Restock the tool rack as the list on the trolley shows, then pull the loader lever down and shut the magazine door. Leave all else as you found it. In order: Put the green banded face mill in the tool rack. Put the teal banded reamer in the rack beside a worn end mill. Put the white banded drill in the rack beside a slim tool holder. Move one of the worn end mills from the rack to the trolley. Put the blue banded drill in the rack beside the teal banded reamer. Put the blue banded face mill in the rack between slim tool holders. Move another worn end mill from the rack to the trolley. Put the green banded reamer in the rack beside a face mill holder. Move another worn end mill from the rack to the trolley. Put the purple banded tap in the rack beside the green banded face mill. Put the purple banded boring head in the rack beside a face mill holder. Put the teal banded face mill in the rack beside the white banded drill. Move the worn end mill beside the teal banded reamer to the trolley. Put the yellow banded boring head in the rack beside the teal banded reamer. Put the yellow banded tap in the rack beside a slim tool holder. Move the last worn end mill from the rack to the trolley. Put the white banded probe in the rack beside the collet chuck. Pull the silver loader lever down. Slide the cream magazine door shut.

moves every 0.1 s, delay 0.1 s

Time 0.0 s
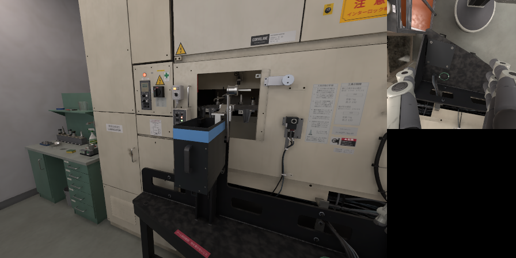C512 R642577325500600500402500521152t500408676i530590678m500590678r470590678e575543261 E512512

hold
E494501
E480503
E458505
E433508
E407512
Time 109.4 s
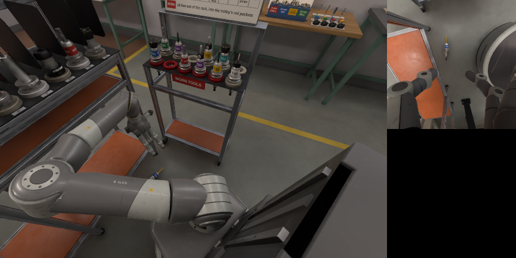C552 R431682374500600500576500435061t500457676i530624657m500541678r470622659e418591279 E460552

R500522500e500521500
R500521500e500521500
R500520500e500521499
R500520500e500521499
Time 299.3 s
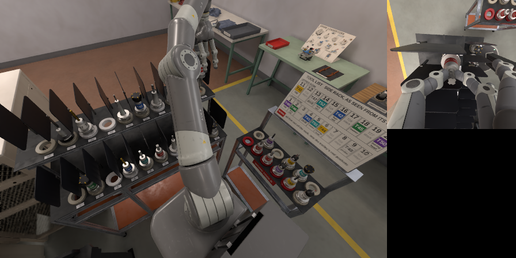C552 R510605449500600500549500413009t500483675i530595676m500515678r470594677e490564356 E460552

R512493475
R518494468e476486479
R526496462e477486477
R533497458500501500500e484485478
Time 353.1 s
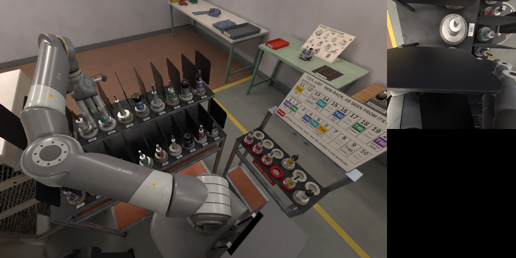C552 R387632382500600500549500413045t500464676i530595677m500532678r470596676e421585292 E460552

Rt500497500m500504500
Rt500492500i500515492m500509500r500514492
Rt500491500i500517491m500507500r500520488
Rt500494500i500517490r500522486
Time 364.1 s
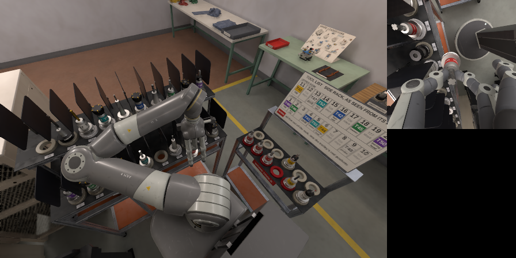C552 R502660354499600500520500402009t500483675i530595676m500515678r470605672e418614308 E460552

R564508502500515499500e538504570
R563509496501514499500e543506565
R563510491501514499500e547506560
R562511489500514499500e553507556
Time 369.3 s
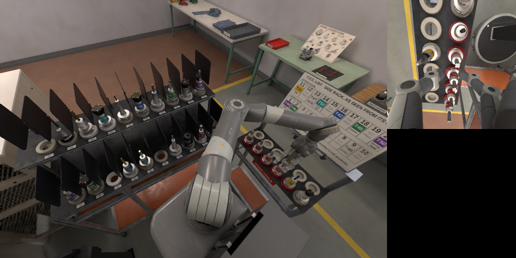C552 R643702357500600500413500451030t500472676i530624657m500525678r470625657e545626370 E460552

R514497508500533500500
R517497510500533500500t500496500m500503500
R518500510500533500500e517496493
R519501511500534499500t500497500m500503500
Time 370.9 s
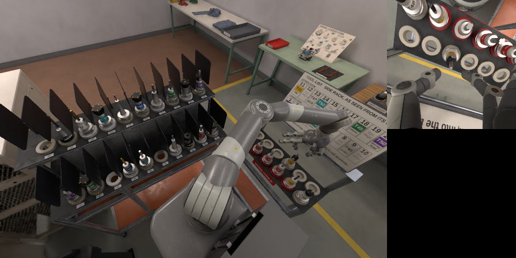C552 R662704367500600500424500565045t500465676i530624657m500533678r470625657e565618360 E460552

R500543500e503528497
R499538500e502525497
R500526500t500504500m500495500
R500513500t500512500m500487500
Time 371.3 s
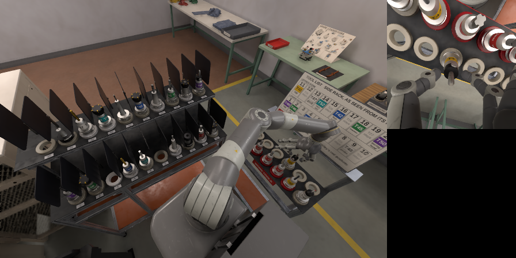C552 R662721367499600500424500565044t500465676i530624657m500533678r470625657e566629359 E460552

Rt500512500
R500500500t500512500m500489500
Rt500504498m500492497r500499501
Rt500513495i500496504m500477490r500494505
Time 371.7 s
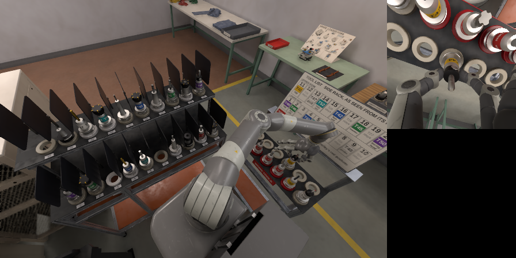C552 R662723367500600500424500565029t500473677i530624657m500525680r470625657e566631359 E460552

Rt500522490i500493506m500463481r500493506
Rt500525489i500493506m500460480r500492506
Rt500527489i500492506m500459480r500492506
Ri500492506r500492506
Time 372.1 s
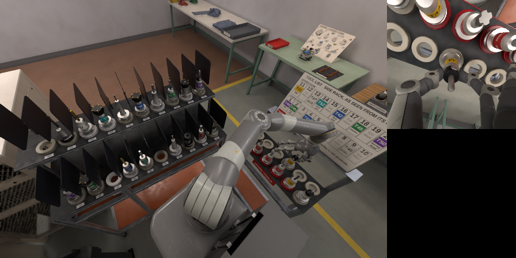C552 R662723367500600500424500565027t500473676i530618663m500524678r470617663e566631359 E460552

Ri500492506r500492505
Ri500492505r500492505
Ri500493505r500492505
R500498500i500495503r500492505
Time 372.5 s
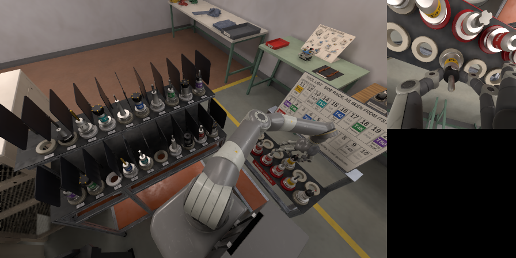C552 R662723367500600500424500565027t500474676i530608670m500524678r470608669e566631358 E460552

Ri500495503r500492505
Ri500499500r500492504
Ri500499501
Ri500498501
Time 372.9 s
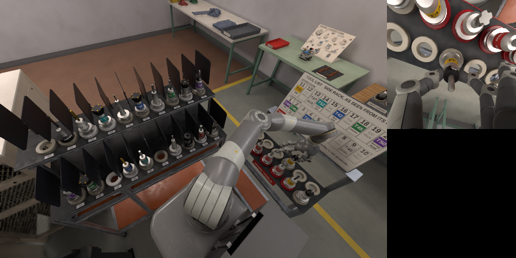C552 R662723367500600500424500565027t500474676i530604673m500524678r470598675e566631358 E460552

Rr500497501
R500497500i500501499
R500495500i500500499
R500490500i500499500
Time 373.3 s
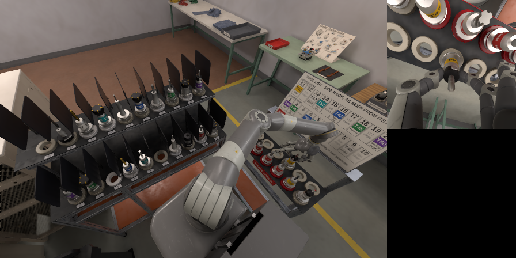C552 R662723367500600500424500565027t500474676i530603673m500524678r470595676e566631358 E460552

R500483500i500497502m500459479
R500472499i500495502
R499457499
R499447500i500498501
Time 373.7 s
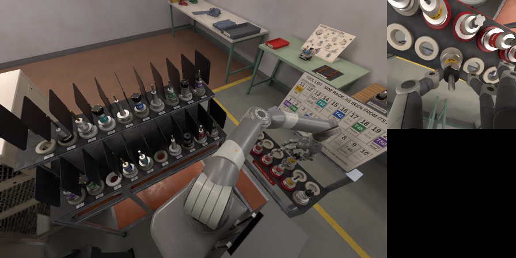C552 R662716367500600500424500565027t500473676i530598675m500524679r470594676e565628359 E460552

R499440500i500497501
R499436499e498468501
R500432499e497468499
R500432499e498465496
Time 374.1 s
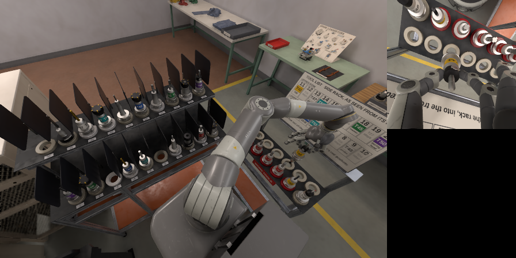C552 R662691367500600500424500565027t500473676i530594676m500524679r470594676e563614361 E460552

R499433499e502462493
R497441498e500467493
R495452496e498473495
R492466495500499500500e494481499
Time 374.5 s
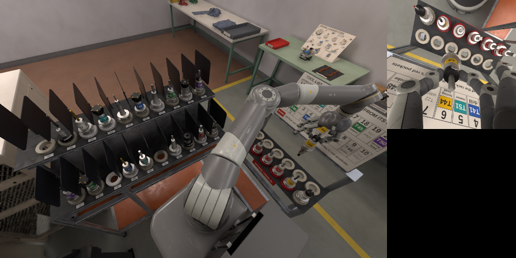C552 R661666367500600500424500565027t500473676i530594676m500524679r470594676e563600359 E460552

R491478495500497500500e492487501
R492487497500496500500e495491501
Re498495500
hold
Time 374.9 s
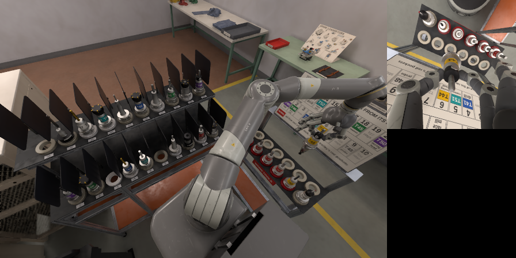C552 R658659365500600500422500562027t500473676i530594676m500524679r470594676e560594359 E460552

hold
hold
hold
hold
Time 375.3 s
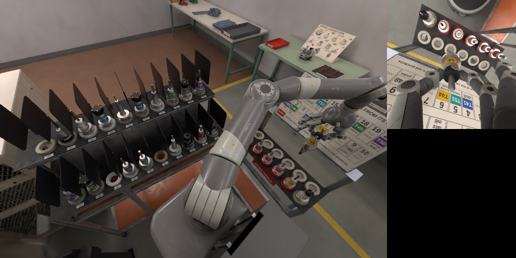C552 R658660365500600500422500562027t500473676i530594676m500524679r470594676e560594359 E460552

R498495498
hold
hold
hold
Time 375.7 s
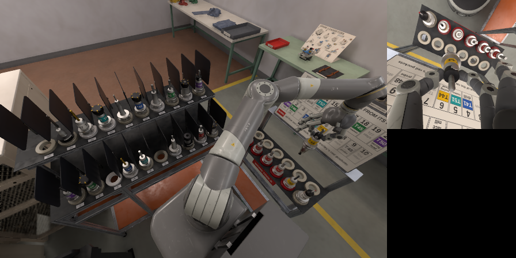C552 R658660365500600500422500562027t500473676i530594676m500524679r470594676e559594359 E460552

R494493497500497500500
R488491493500494500500
R478491488500490500500
R468492482500486500500
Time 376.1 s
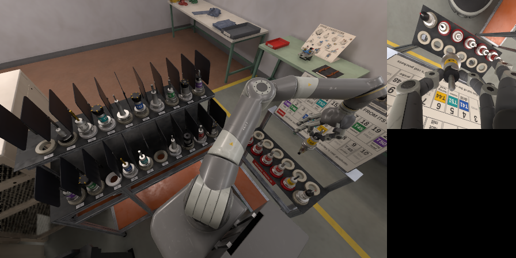C552 R655659363500600500418500557027t500473676i530594676m500524679r470594676e557593360 E460552

R459494479499483500500
R452495478499480500500
R445495479499477500500e452503517
R440495481499476501500e449505515
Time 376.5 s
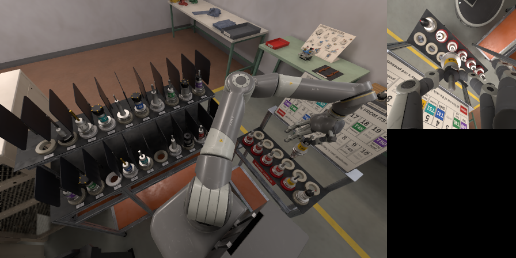C552 R637658355501600501405500532027t500473676i530594676m500524679r470594676e541592367 E460552

R437496485499475501500
R435496488499474501500
R433495493499473501500
R432495498499474501500e437509501
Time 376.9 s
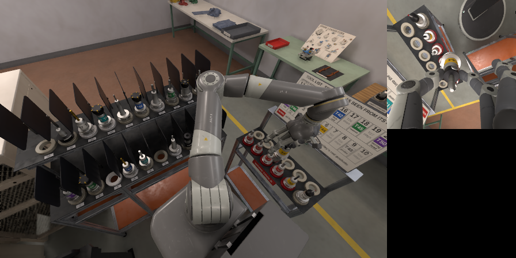C552 R609658349501600501400501494027t500473676i530594676m500524679r470594676e516594373 E460552

R433496503499474501500e435512497
R434497507499474501500
R434496508499475501500
R433496508499475501500
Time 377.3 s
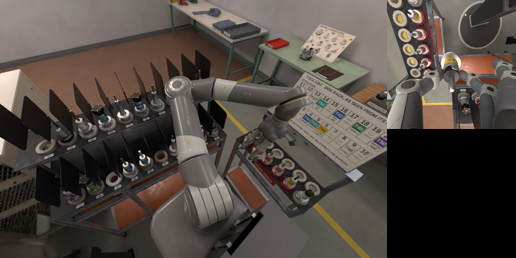C552 R580658350501600501410501456027t500474676i530594676m500524679r470594676e487599371 E460552

R433496508499474501500e433510471
R434496508499474501500
R434496508500475501500
R434496508500475502500
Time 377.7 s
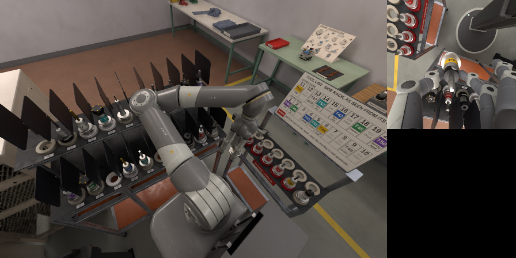C552 R551658354501600500434501425027t500474676i530594676m500524679r470594676e456604358 E460552

R434496506499475501500e445507445
R434495505499475501500
R434496501500474501500
R434496496500474501500e461506429
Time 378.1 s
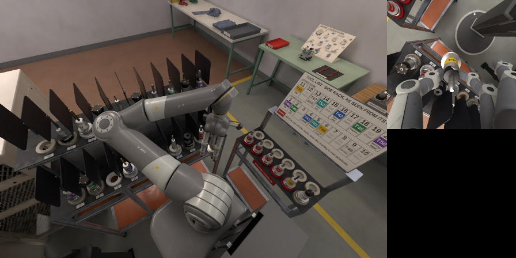C552 R523658357501600500467500406027t500474676i530594676m500524679r470594676e431607334 E460552

R435496490499474501500
R437495486499474501500
R440495481500474501500e484502423
R443496477500474501500e491503423
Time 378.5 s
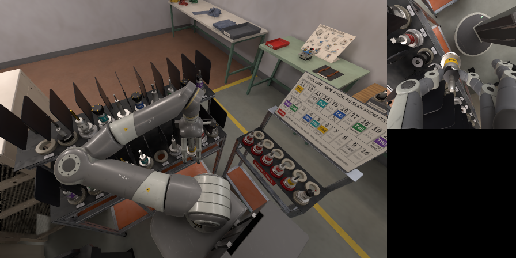C552 R495658352501600500506500400027t500474676i530594676m500524679r470594676e417610301 E460552

R446496478500475501500e498502429
R450496482499477501500e502500438
R458495492499481501500e504496457
R466496503499487501500e503494477
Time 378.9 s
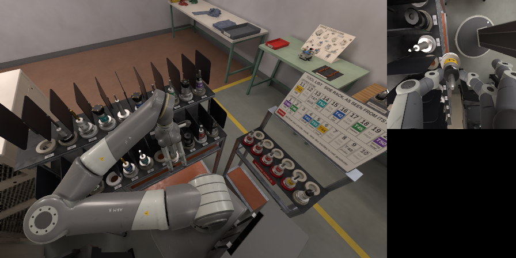C552 R472658344501600500541500409027t500474676i530594676m500524679r470594676e415613269 E460552

R468496517500493501500e502491496
R467496529e499492509
R470497536e497494519
R476499537e497493523
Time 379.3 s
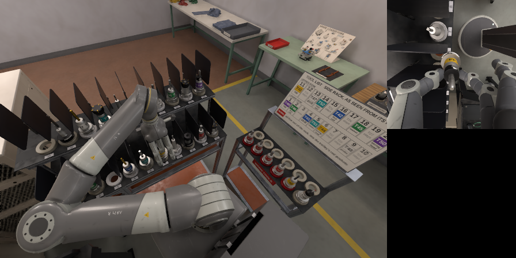C552 R457658352501600500549499413027t500474676i530594676m500524679r470594676e415611265 E460552

R484507529e498499521
R491516519e498508513
R496526509e499514506
R499531503
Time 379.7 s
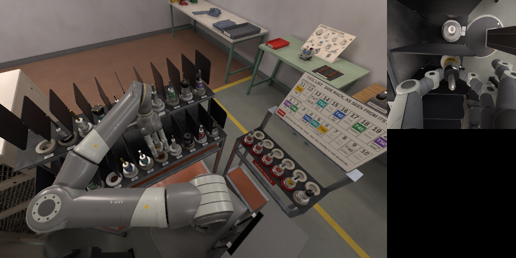C552 R451665363500600499549499413027t500474676i530594676m500524679r470594676e414612273 E460552

R501533500
R501531499
R501524499
R501516500e500515498
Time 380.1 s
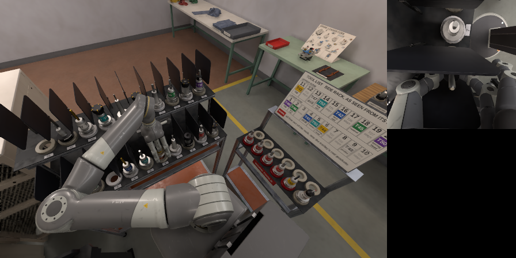C552 R451680363500600500549500413027t500474676i530594676m500524679r470594676e414620272 E460552

R501511500e500512498
R501512500t500522491m500465483e500506498
R500506500t500510497m500484495e500503498
Rt500499500m500500501e500500499
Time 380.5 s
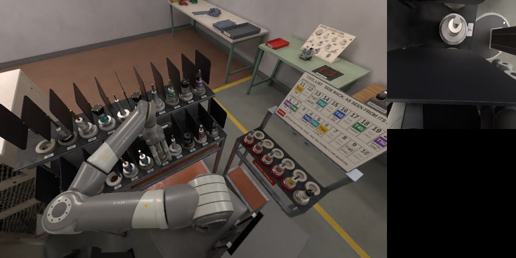C552 R451687364500600500549500413027t500473676i530594676m500523678r470594676e414625272 E460552

Rt500498500m500502501
Rt500497500m500503500
Rt500496500m500503499
Rt500492500i500513494m500509499r500513494
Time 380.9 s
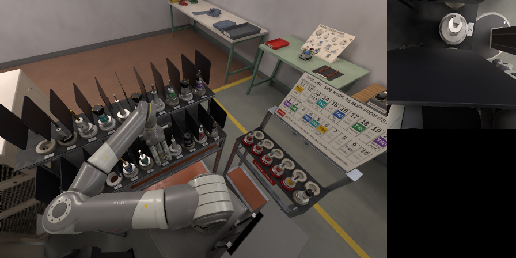C552 R451687364500600500549500413033t500471676i530594676m500527679r470594676e414625272 E460552

Ri500520489m500507500r500517491
Rt500496500i500523486r500517490
R501500500t500499500i500515489m500501500r500516489
R502500501i500512491r500514489
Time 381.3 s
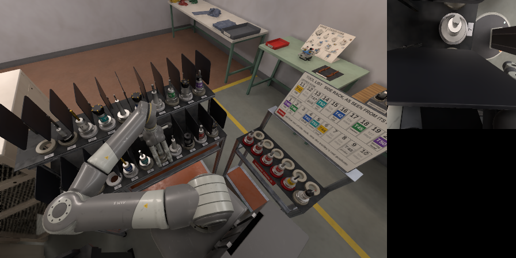C552 R451687364500600500549500413046t500464676i530615665m500533679r470611667e414625272 E460552

Ri500507494r500511492
Ri500505496r500506495
hold
Ri500503497r500501499
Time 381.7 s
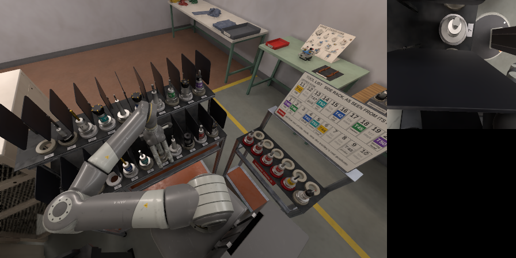C552 R451687364500600500549500413046t500464676i530622659m500533678r470624658e414626273 E460552

R500496500i500502498
R500488500
R500476500i500503497
R501460500i500503497
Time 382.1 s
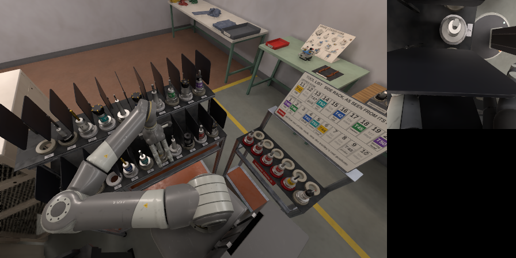C552 R451684364500600500549500413046t500464676i530623659m500533678r470624657e414624273 E460552

R502449500e500474504
R506445499e501471505
R516450499500502500500t500502500m500499500e502471510
R531465498500506500500e502481518
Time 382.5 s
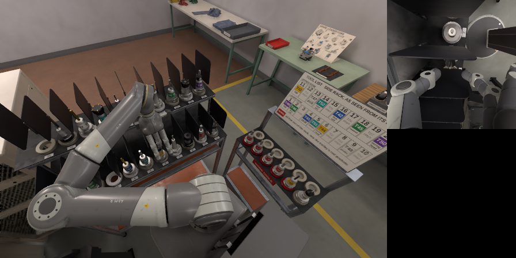C552 R453662364500600501549501413046t500464676i530622659m500533678r470625657e414612274 E460552

R546483497499510499500i500502498m500497499
R558498497499513499500t500505499i500501499m500491498r500497502
R565506497500514500500t500502499i500503498m500497499r500500501e501507543
R567509496500514500500t500507498i500501499m500491498r500497502e505512553
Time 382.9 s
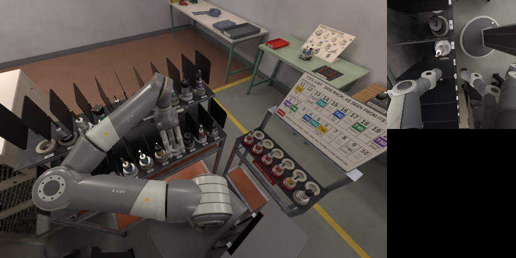C552 R474656362500600500534500406038t500467676i530621660m500528677r470623658e415607284 E460552

R568510496500514499500t500501500i500503497m500501500r500502499
R567510496500514499500t500504499i500499501m500495499r500499501
R567510495499515499500t500498501i500502498m500502501r500502498
R568510495499515499500t500503499i500498501m500494499r500498501e528509569
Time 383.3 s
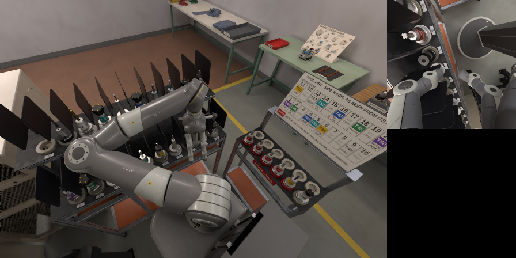C552 R504660360499600500513501401031t500471675i530623658m500525677r470623658e419610310 E460552

R568510496500514498500t500499501i500501499m500502501r500503497e537512569
R568510496500514498500t500505499i500498502m500492498r500503497e544511567
R568509496500514499500t500502501i500502498m500502501r500506495e550507564
R568509496500514499500t500504500i500499501m500494499r500505496e556503558
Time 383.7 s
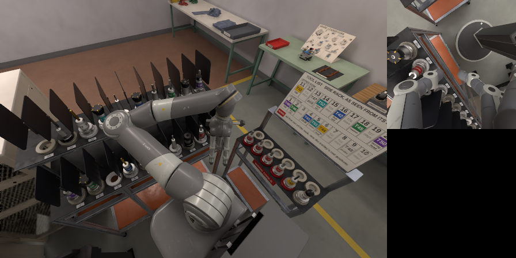C552 R533664358499600500492500400026t500472675i530623659m500522676r470619662e435613340 E460552

R568510496500514498500t500499501i500502498m500503502r500506495e562504551
R568510495500514498500t500502500i500501499m500498500e565506545
R566509495500514498500t500506499i500494505m500491498r500497502e564504537
R561509496500513499500t500499500i500501499m500501500r500501499e560503529
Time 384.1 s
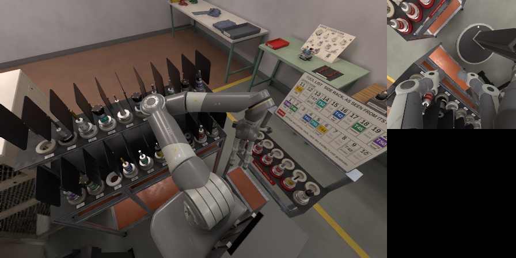C552 R562668356499600500471500404024t500474675i530624658m500521677r470624658e462614364 E460552

R551507497500511499500t500503499i500499501m500496499r500500499
R536506498500508498500t500499501i500504497m500506502
R521504499500505498500r500505496
R509501500r500503497
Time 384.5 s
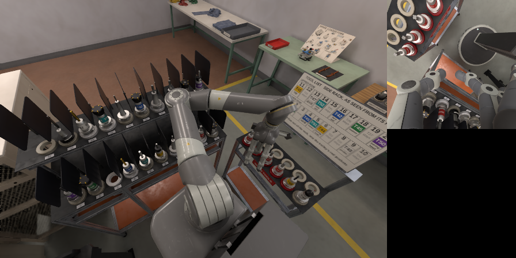C552 R581671355499600500457499410020t500476675i530624658m500519677r470619662e485614373 E460552

Rr500503497
Rr500505496
Rr500505496
hold
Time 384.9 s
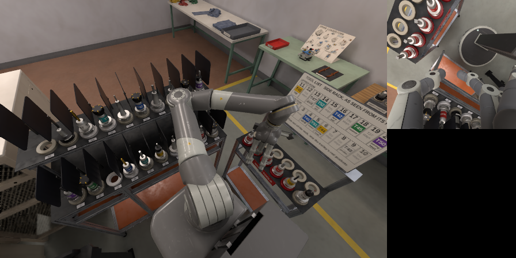C552 R583671355500600500456500410024t500475676i530625657m500522678r470619662e487614374 E460552

Rr500504496
B496500494
B489500480
B480501461
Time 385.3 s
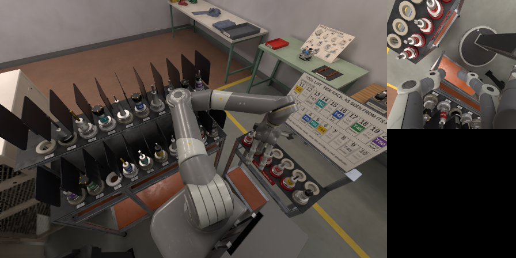C552 R583671355501600499457500410024t500475676i530625657m500522678r470624658e486614373 E460552

R503500497501500501500 B471502444
B465503431
B462503424
B461504424
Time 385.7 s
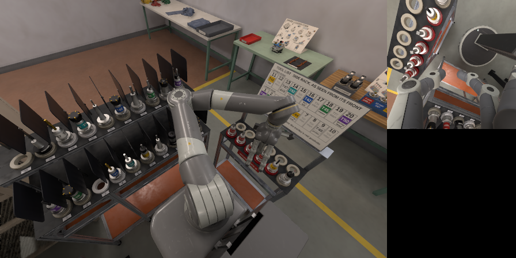C552 R583672355500600500456500410024t500475676i530625657m500522678r470625657e483614374 E460552

R499500500 B461504426
B465503434
B471503446
B478502459
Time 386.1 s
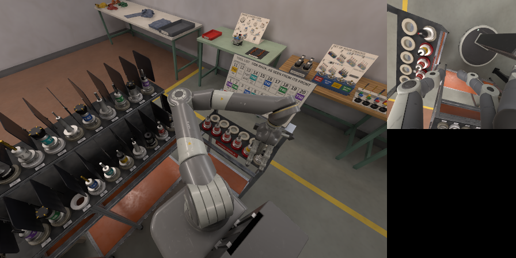C552 R583672355499600500457500410024t500475676i530625657m500522678r470625657e484614375 E460552

B487502477
R498500501 B494502496
B492502514
B483501531
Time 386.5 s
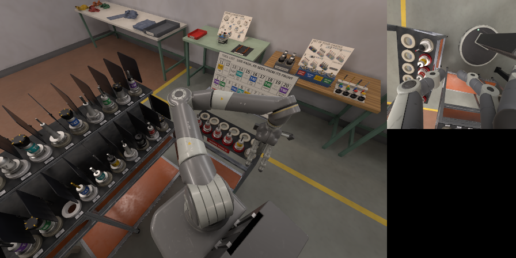C552 R583672355499600500457500410024t500475676i530625657m500522678r470625657e488614374 E460552

R501499499 B473500547
R501499498 B466500559
B462499566
B460499571
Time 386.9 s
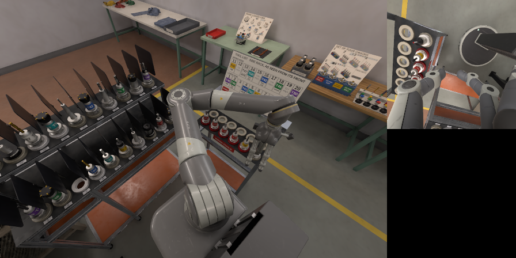C552 R583671355500600500456500410024t500475676i530625657m500522678r470625657e488614376 E460552

B460499571
B462499567
B467499560
B474499548
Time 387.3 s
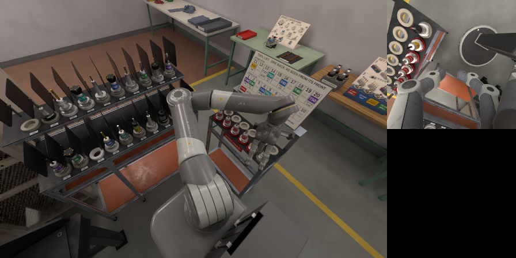C552 R583671355500600500457500410024t500475676i530625657m500522678r470625657e488614376 E460552

B483500533
B492500517
R500500501 B503500512
B515501520
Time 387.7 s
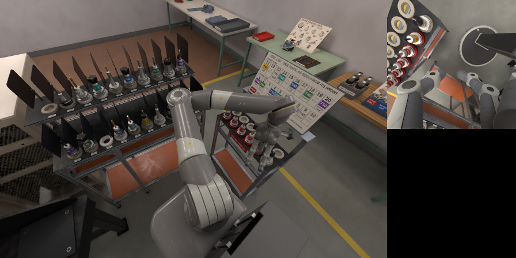C552 R583671355500600500456500410024t500475676i530625657m500522678r470625657e487614374 E460552

B525501533
R497500502 B534501544
B541502555
B545502564
